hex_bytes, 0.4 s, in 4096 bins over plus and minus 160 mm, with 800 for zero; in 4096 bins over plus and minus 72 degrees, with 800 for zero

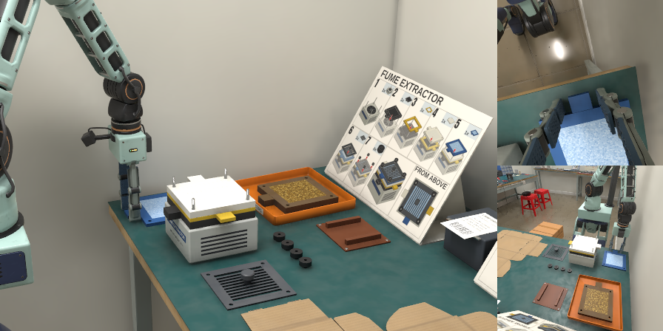R -256 783 1643, 0 100 1, -41 -1 91, 52. Base. Camera 806, 0 38 92, 100 -1 0

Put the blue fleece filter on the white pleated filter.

800800800800800800DAC800800800
